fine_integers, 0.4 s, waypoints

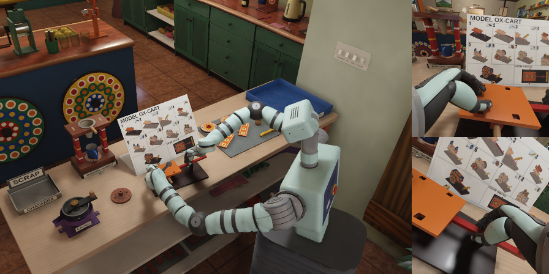R 635 -47 875, 11 24 -96, 81 -59 -6, 7, tips 13 31 105, 18 50 105, 3 50 105. L 707 90 906, -6 -75 -66, -100 8 -1, 20, tips 13 -23 105, 18 -55 105, 4 -56 105. Base. Camera -68 1143 2088, 36 -71 -60, -88 -48 4
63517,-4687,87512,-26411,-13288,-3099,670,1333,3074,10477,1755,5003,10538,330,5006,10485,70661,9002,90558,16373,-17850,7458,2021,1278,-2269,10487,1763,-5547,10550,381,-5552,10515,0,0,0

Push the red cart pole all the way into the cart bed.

63552,-4645,87144,-26144,-12933,-3753,0,1286,3732,10284,1715,4374,10369,348,4956,10476,70670,9022,89810,16433,-17811,7296,2338,1286,-2255,10490,1765,-5591,10585,98,-6138,10782,11,-18,-1
